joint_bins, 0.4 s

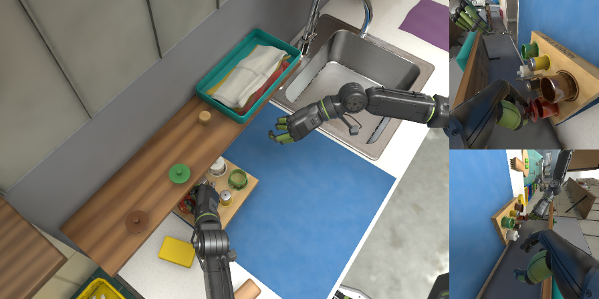R joints 84 57 -82 86 113 -39 -93, 632 -244 175, 75 3 -66, -4 100 0, 43, tips 15 18 125, 24 75 125, 6 76 125, -10 40 66, -21 39 60. L joints 85 25 -96 68 73 -21 -48, 717 65 106, 78 9 -62, -11 99 1, 3, tips 15 -33 124, 16 -56 126, 6 -45 63, -10 -43 55, -22 -42 51. Torso joints 475. Base. Camera 427 283 1038, 29 -38 -88, -79 -61 0

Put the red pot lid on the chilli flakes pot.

127 128 128 128 128 129 127 114 128 128 128 128 128 128 128 128 128 128 128 128 128 128 128 125 120 126 111 148 134 106 0 129 128 128 128 128 128 128 128 128 128 128 128 128 128 128 131 128 128 128
